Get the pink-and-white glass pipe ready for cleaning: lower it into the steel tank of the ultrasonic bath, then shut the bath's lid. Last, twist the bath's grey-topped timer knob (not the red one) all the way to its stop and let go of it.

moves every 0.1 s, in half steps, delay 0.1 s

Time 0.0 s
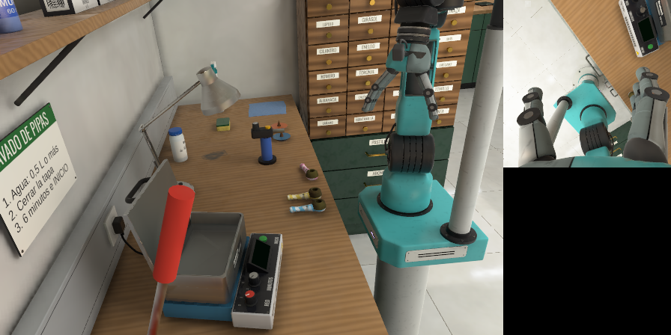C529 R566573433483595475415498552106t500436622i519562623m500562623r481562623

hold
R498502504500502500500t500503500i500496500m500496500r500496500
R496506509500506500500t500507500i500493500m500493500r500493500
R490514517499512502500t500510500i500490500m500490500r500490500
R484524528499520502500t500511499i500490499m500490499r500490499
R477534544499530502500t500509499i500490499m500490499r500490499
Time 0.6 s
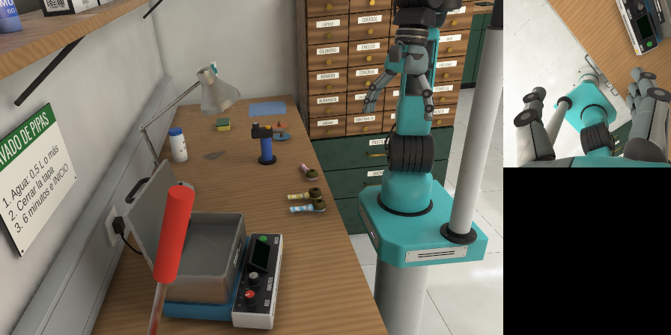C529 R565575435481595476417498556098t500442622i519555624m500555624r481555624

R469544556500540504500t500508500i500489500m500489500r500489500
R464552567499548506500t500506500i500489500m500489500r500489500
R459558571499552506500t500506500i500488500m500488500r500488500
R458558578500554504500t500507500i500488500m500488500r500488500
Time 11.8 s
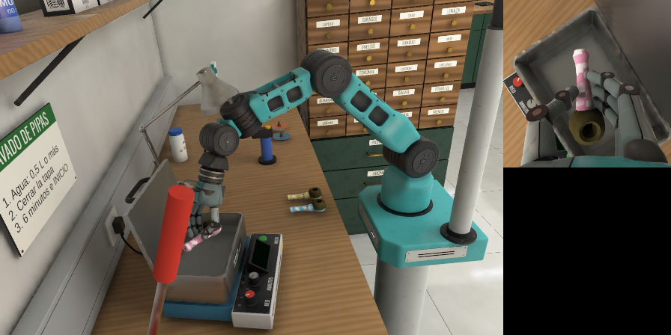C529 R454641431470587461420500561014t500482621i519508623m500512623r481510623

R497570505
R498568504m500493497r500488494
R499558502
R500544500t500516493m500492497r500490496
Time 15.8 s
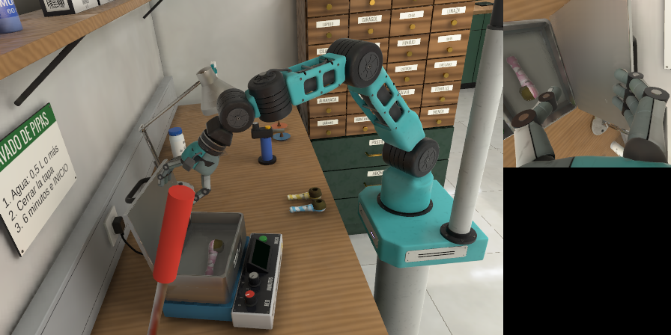C529 R446610436434575498427436525062t500461622i519538623m500538623r481538623

R434486513529498505500
R439496513519500502500
R451504510
R467506504
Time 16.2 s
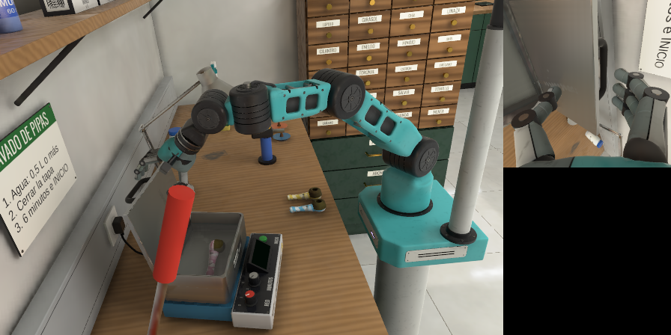C529 R433607438432573511428431512062t500461622i519538623m500538623r481538623

R481502502
hold
hold
hold
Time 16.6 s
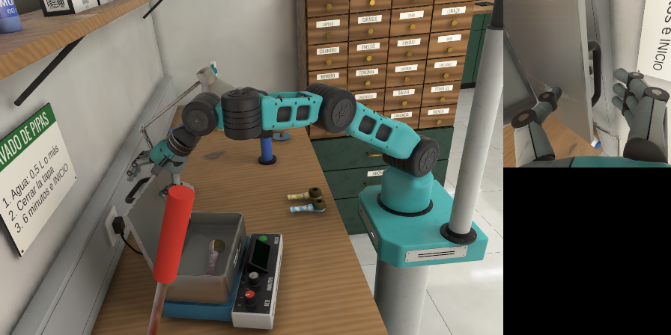C529 R430607439432572511429431512062t500461622i519538623m500538623r481538623

R500500500
R500504500
R501512498
R504524497500498500500
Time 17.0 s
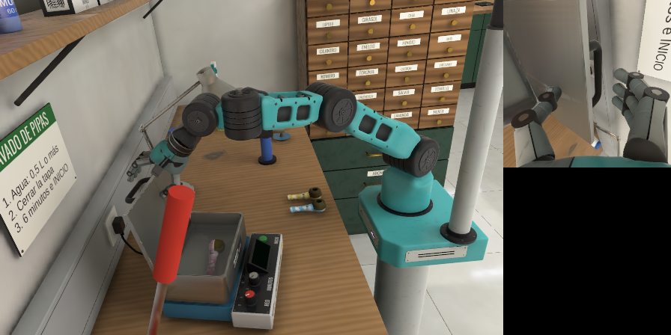C529 R430608439432572511429431512062t500461622i519538623m500538623r481538623

R511538496
R523544493500498500500i500499500
R545530490t500501500m500499500r500499500
R562510490499498497500t500502500i500498500m500498500r500498500
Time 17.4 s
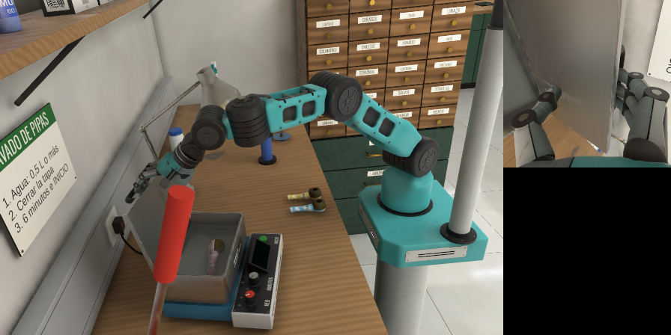C529 R433616437432572511429431511062t500461622i519538623m500538623r481538623

R577502488498498495500t500504500
R581506488t500508500i500496500m500496500r500496500
R584512487t500511499i500494500m500494500r500494500
R578522491t500499500i500499500m500499500r500499500
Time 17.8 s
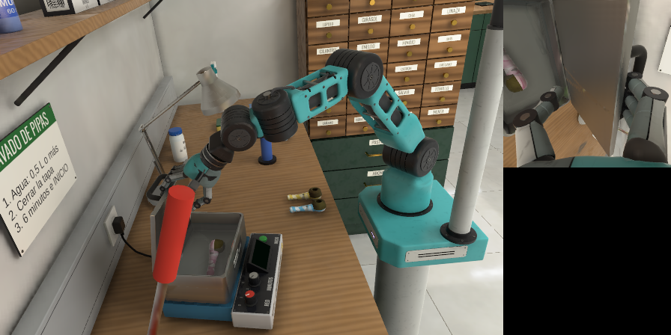C529 R449617435433574509427432511056t500465622i519536623m500536623r481536623

R574532489503502504500r500501500
R571542490502500510500
R567552490502500514500
R561556494502500514500
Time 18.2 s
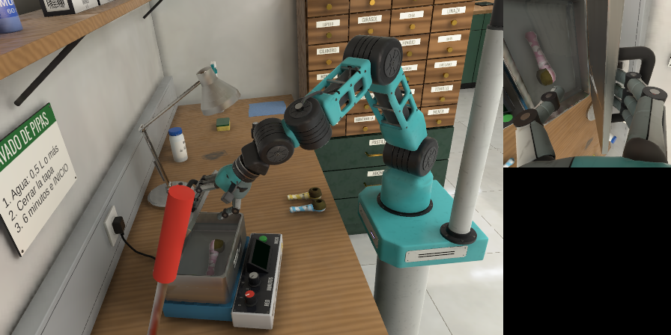C529 R464624433429570510431429510056t500464622i519535623m500535623r481535623

R553562492504500515500
R545560495504500515500
R534554494502500514500
R524542496501500512500
